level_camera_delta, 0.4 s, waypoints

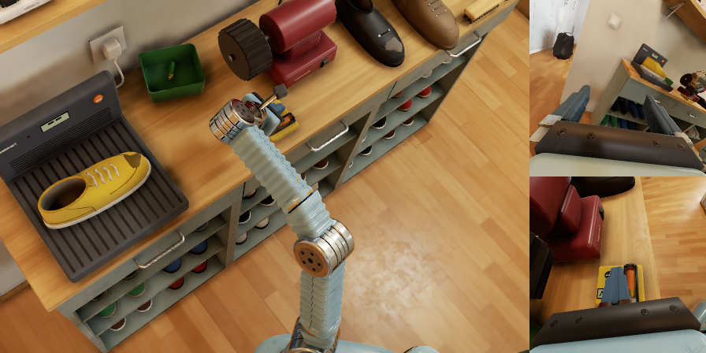R 140 1226 737, 50 67 55, 71 5 -70, 0. L -245 1244 -143, -47 7 88, 83 -32 46, 94. Camera 2169, 8 91 42, 100 -9 0

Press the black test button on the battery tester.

R495514531499474493500 L500500500500500500500
